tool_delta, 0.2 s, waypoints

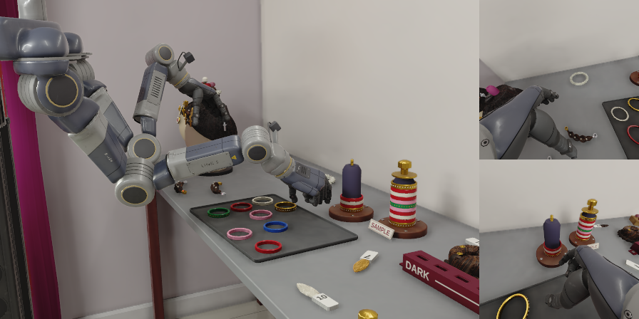R 169 393 1247, 12 84 53, 98 -1 -20, 44, tips 15 6 125, 15 87 126, 6 43 74, -10 40 66, -21 39 60. L -94 227 1547, 22 94 -26, -75 0 -66, 96, tips 15 12 123, 21 -106 124, 4 -106 125, -13 -107 122, -28 -104 102. Base. Camera 1209, -1 22 97, 100 3 0

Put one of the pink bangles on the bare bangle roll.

R497447504503500498501t500499500i500500500m500500500r500500500l500500500 L500500500 B500500500
